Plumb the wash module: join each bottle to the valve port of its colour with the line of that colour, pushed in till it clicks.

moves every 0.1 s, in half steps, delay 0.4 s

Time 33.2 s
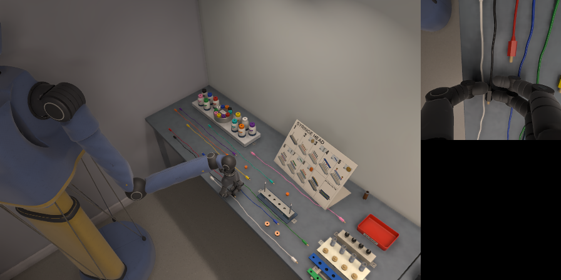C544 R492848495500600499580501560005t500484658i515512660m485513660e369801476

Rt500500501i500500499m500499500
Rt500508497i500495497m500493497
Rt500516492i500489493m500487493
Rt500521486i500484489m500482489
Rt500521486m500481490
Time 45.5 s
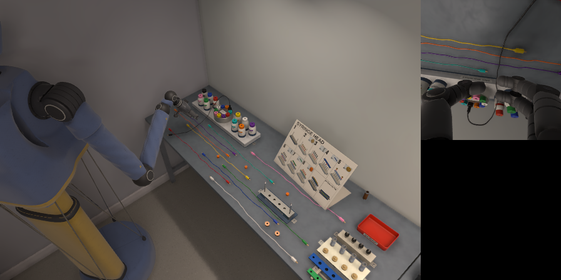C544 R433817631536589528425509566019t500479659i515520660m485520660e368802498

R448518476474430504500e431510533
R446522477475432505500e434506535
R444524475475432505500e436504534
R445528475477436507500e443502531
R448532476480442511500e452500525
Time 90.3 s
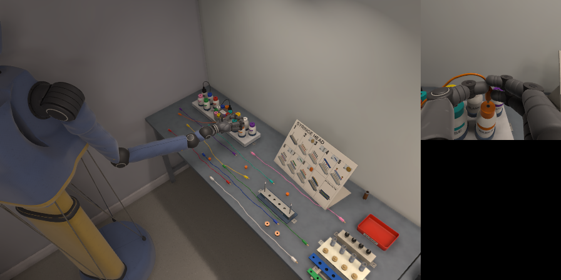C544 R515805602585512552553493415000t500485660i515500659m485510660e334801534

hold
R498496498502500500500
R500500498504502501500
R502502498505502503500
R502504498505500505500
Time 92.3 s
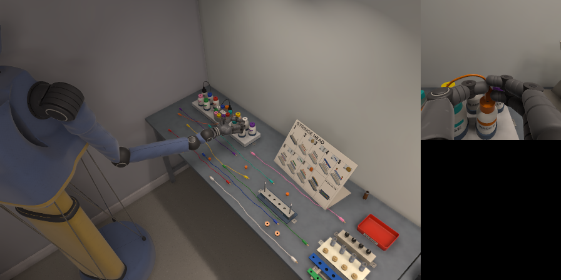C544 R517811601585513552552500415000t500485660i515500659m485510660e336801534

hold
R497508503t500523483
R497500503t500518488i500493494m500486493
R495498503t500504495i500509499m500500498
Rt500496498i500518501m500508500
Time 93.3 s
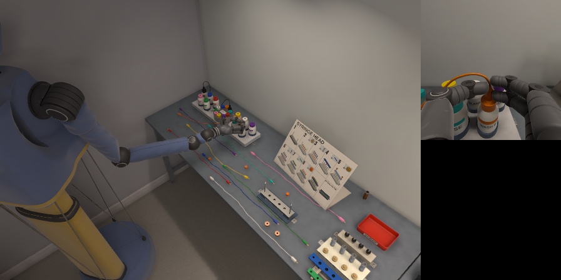C544 R516812602585513552552500415014t500481658i515517660m485517660e335801534

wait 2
R486482493498500500500t500498500i500502500m500501500
R470468484490500502500t500498500
R446458479470496504500
R427454477452492506500
R419456485437486503500
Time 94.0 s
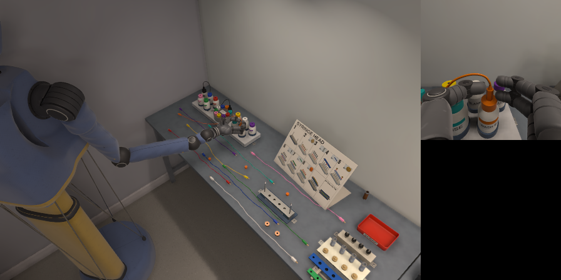C544 R516811602585513552552500415016t500480658i515518660m485519660e334801534

R421468496431480501500
R426478506428472499500
R431484513430468499500
R436488516434466496500
R439490521436462495500
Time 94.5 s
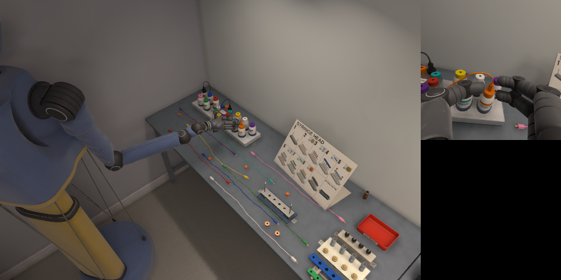C544 R499801597580536548559469425019t500478658i515520660m485520660e325804526

R438494526436458495500e601504417
R440496527438456495500e604496443
R447496528446456495500e597490467
R451496529453458498500e602484472
R453498529454456498500e617476464
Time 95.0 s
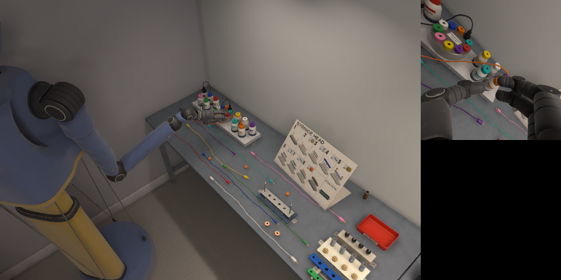C544 R481799602568561541573435478019t500478658i515520660m485520660e341807504

R452500533451450498500e623468463
R448502536448444497500e603468482
R449500538450440496500
R446500544455438500500
R447502546457436499500
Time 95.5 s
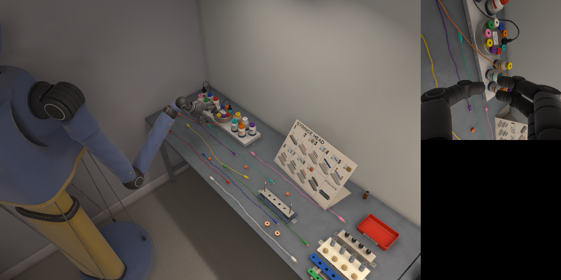C544 R466800610555576534565435539019t500478658i515520660m485520660e373801490

R447506548459434499500
R450506545461434500500
R450508545464432502500
R449510548467432501500
R449510550469430500500e465504573
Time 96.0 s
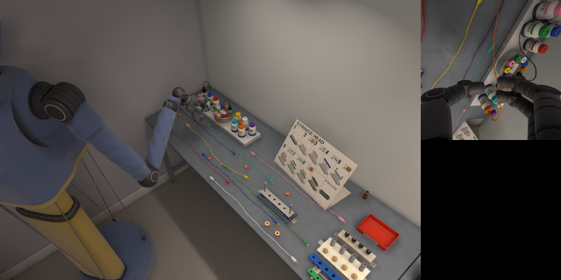C544 R452802620542587525525463590019t500478658i515520660m485520660e382797497

R453510549471430500500e467500573
R451514549471428500500e459498576
R452514551474430502500e455496577
R452516551476430503500e459494574
R452518551478428503500e464492569
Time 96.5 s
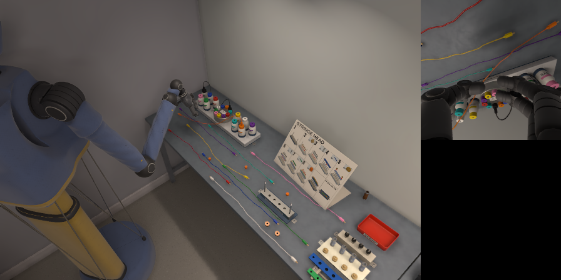C544 R437806635527595517457496590019t500478658i515520660m485520660e373798516

R453520555480426504500e464488569
R455520555482428504500
R455522555485426505500
R456524554487426505500
R455528557489428504500
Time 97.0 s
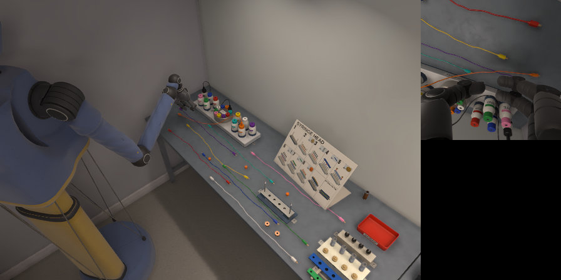C544 R426811648517598510413510548019t500478658i515520660m485520660e362796535

R455534557491426506500
R457538556491426506500
R459542556493430506500
R465546548495438505500
R471550537499452504500
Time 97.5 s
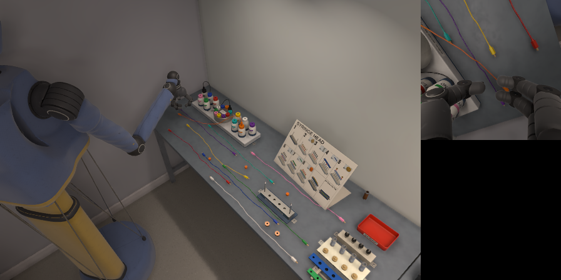C544 R414820663507600504403507479019t500478658i515520660m485520660e352791552

R479546525501468504500
R488534513500484502500
R495522505500494500500
R498510500502498500500
hold
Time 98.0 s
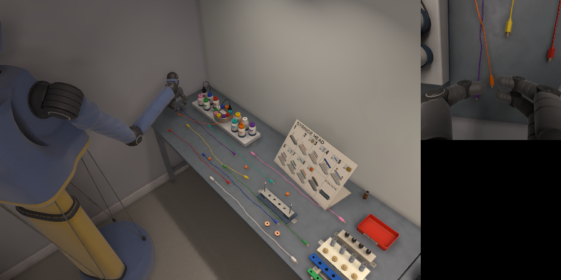C544 R405833676500600500429500430019t500478658i515520660m485520660e351786562

hold
hold
hold
R502512489
R506528480500498500500
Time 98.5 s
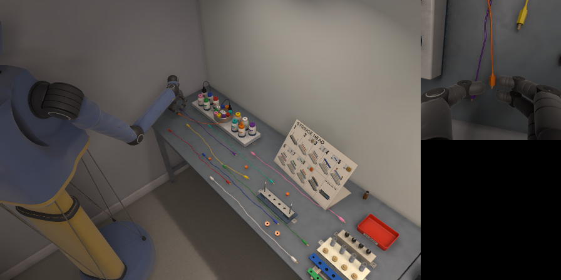C544 R404838678500600500433500426019t500478658i515520660m485520660e352786562

R504538483
R502538491
R499530496
R500516498
R498504498
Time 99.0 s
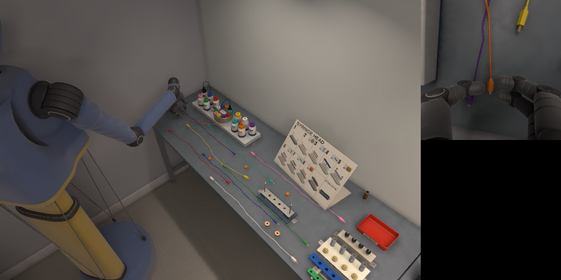C544 R405844675500600500434500425019t500478658i515520660m485520660e353788559

hold
Rt500505500i500496500m500495500
R498496498t500506500i500495500
Rm500495500
Rt500503500i500495500m500495500
